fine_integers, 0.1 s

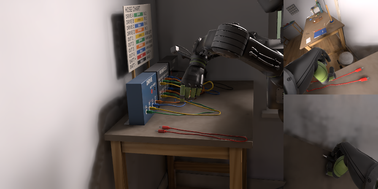R 508 -628 -4, 23 -3 -97, -10 -99 1, 13, tips 18 27 106, 18 67 108, 6 43 74, -10 40 66, -21 39 59. L 398 283 138, 24 0 -97, 1 -100 0, 9, tips 18 -30 106, 18 -65 108, 7 -43 74, -10 -40 66, -22 -39 59. Base. Camera 137 1486 504, 32 -91 -26, -95 -31 -7
50834,-62771,-395,30965,-1610,3559,1342,1777,2688,10636,1756,6716,10808,640,4343,7422,-989,4006,6596,-2143,3931,5939,39783,28322,13798,31166,106,3768,926,1761,-2969,10627,1751,-6453,10785,667,-4337,7366,-1000,-4048,6561,-2159,-3883,5935,0,0,0

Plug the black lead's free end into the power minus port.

50835,-62782,-404,30963,-1612,3557,669,1723,3189,10636,1756,6216,10808,626,4344,7387,-993,3999,6598,-2124,3932,5927,39790,28310,13796,31155,108,3752,958,1707,-3009,10645,1748,-6406,10725,665,-4344,7383,-1003,-4051,6577,-2135,-3884,5935,16,-2,6
